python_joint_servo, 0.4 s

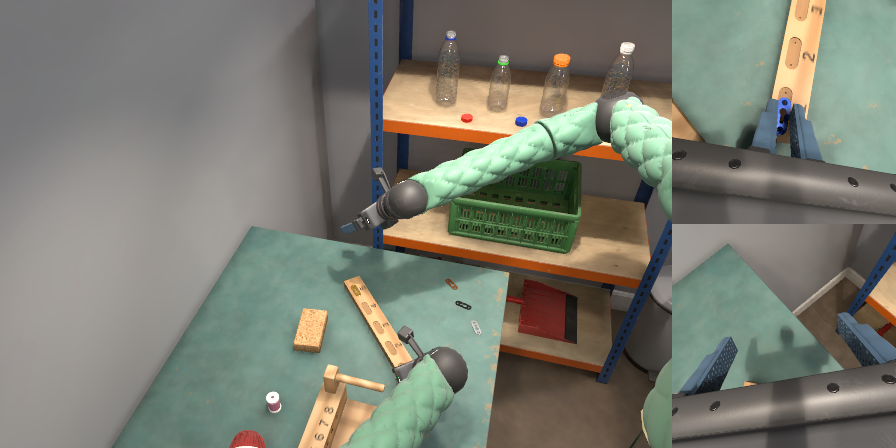R joints 11 78 -30 112 -156 63 81, 699 -658 156, 58 -42 -70, -58 -81 0, 110. L joints 78 4 -119 108 -153 52 78, 542 -299 45, 35 -50 -79, -82 -57 0, 14. Torso joints 801. Camera 495 424 1120, 18 -72 -66, -98 -20 -6
right.servo_j([0.187, 1.356, -0.518, 1.960, -2.716, 1.103, 1.413])
right.gripper.move(0.110)
left.servo_j([1.367, 0.065, -2.068, 1.883, -2.666, 0.899, 1.361])
left.gripper.move(0.014)
torso.move(0.801)

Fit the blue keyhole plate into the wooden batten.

left.servo_j([1.364, 0.065, -2.069, 1.878, -2.671, 0.895, 1.358])
left.gripper.move(0.010)
